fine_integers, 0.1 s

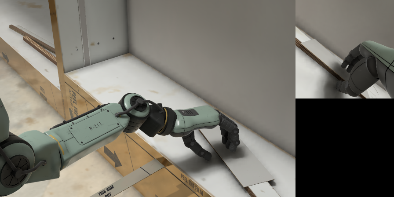R 533 -386 241, 12 -45 -88, 48 -75 45, 38, tips 19 28 148, 27 86 149, 5 85 150, -16 85 145. Camera -460 -413 974, 84 17 -51, 18 -98 -3
53322,-38567,24129,25624,6996,-18,3829,1919,2809,14833,2737,8637,14947,474,8459,14957,-1642,8502,14538

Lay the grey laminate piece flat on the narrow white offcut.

53316,-38554,24197,25625,6991,-20,4918,1931,2194,14834,2735,9114,14942,475,9060,14960,-1641,9085,14538
